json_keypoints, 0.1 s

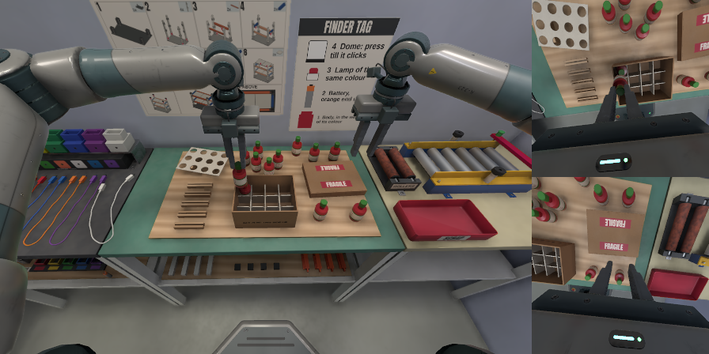R 600 -289 212, -1 0 -100, 0 -100 0, 38. L 552 79 209, 1 0 -100, 1 -100 0, 19. Base. Head 0 48. Camera 135 -1 613, 67 0 -74, 0 -100 0
{"right": {"points": [600.5, -289.4, 331.6, 599.8, -260.6, 211.6, 600.0, -318.1, 211.6]}, "left": {"points": [551.0, 78.6, 329.3, 551.9, 59.0, 209.3, 551.7, 98.2, 209.3]}, "base": [0.0, 0.0, 0.000], "head": [0.000, 0.833]}

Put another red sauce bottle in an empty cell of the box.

{"right": {"points": [600.8, -289.1, 331.6, 600.2, -260.4, 211.6, 600.2, -317.9, 211.6]}, "left": {"points": [528.7, 71.8, 326.4, 528.6, 54.7, 206.4, 528.4, 88.1, 206.3]}}
